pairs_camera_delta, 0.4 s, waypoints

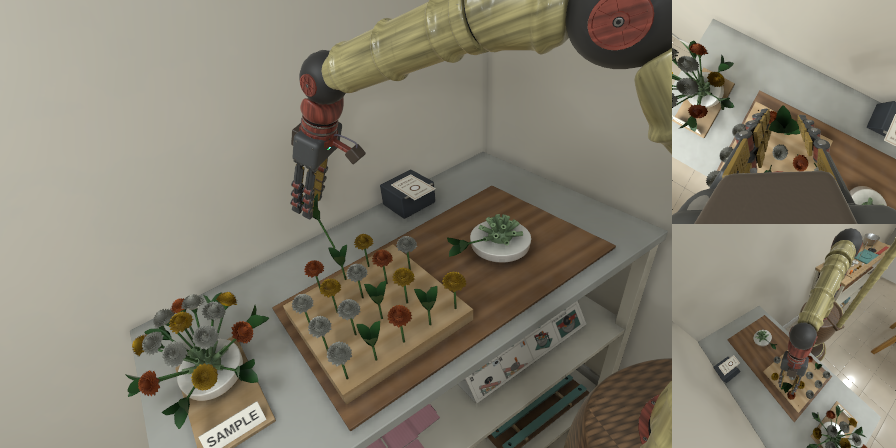R -53 -51 883, -13 66 74, 50 -60 62, 44. Base. Camera 761, -20 -78 -59

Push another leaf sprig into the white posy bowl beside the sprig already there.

position x=+110 y=-27 z=+87 rotation rx=-11.6 ry=+16.9 rz=-16.5 grip=-15 | base forward=+0 left=+0 turn_left=+0.0
